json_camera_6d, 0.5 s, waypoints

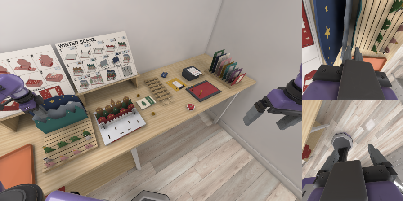R 372 72 397, 0 67 74, 99 12 -11, 94. L -575 74 647, 0 67 74, 49 65 -59, 13. Base. Camera 702, 0 -68 -74
{"right": {"position": [0.372, 0.072, 0.397], "rotation": [0.162, -0.731, 0.663, 0.987, 0.119, -0.109], "gripper": 0.094}, "left": {"position": [-0.575, 0.074, 0.647], "rotation": [0.873, -0.359, 0.329, 0.487, 0.647, -0.587], "gripper": 0.013}, "base": [0.000, 0.000, 0.000]}

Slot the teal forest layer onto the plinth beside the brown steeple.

{"right": {"position": [0.372, 0.072, 0.397], "rotation": [0.162, -0.731, 0.663, 0.987, 0.119, -0.109], "gripper": 0.094}, "left": {"position": [-0.574, 0.095, 0.670], "rotation": [0.869, -0.362, 0.337, 0.495, 0.638, -0.590], "gripper": 0.013}, "base": [0.000, 0.000, 0.000]}
